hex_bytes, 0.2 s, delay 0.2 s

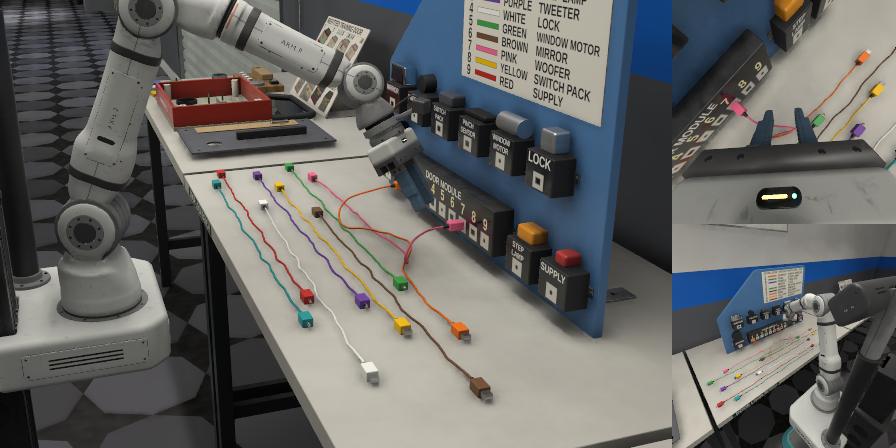R 144 469 1402, 47 85 -23, -44 0 -90, 30. Base. Camera 604, 0 34 94, 100 1 0

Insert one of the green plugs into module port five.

7EC911847718805993B94800800800
